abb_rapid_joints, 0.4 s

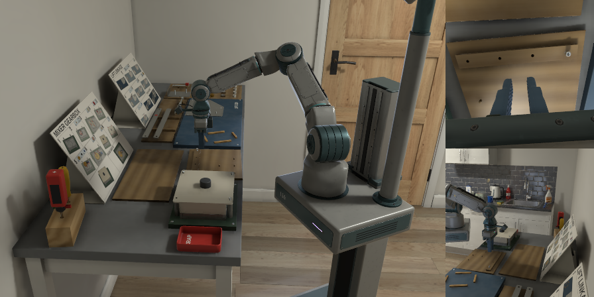R joints -75 -58 -113 99 -59 67 6, 305 -468 88, -1 1 -100, -43 -90 0, 20. Torso joints 558. Base. Camera 902 1014 842, -38 -82 -44, -91 42 1
MoveAbsJ [-75.0,-58.3,-112.8,98.7,-58.9,66.5,5.6], vmax, fine, tool0;
g_MoveTo 20.0;
Set_torso [558.3];
Set_base [0.0,0.0,0.0];

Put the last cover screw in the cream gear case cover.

MoveAbsJ [-77.7,-64.3,-115.4,83.3,-60.0,70.8,-4.9], vmax, fine, tool0;
